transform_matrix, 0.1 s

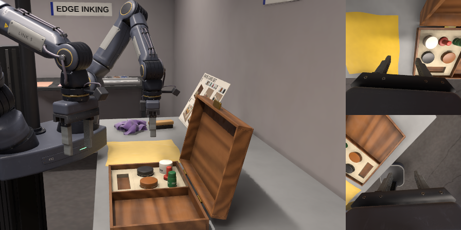R 485 -216 1073, 0 0 -100, 9 -100 0, 59. L 375 224 993, 0 0 -100, 65 -76 0, 68. Base. Camera 1170 -788 1366, -55 80 -24, 82 57 1
right matrix: 0.996 0.094 -0.003 0.485 0.094 -0.996 -0.001 -0.216 -0.003 0.001 -1.000 1.073; gripper: 0.059
left matrix: 0.757 0.654 -0.001 0.375 0.654 -0.757 0.005 0.224 0.002 -0.004 -1.000 0.993; gripper: 0.068
base: 0.000 0.000 0.000

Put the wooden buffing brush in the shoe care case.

right matrix: 0.996 0.094 -0.002 0.485 0.094 -0.996 -0.001 -0.216 -0.003 0.001 -1.000 1.073
left matrix: 0.736 0.677 -0.002 0.335 0.677 -0.736 0.004 0.283 0.001 -0.004 -1.000 0.993
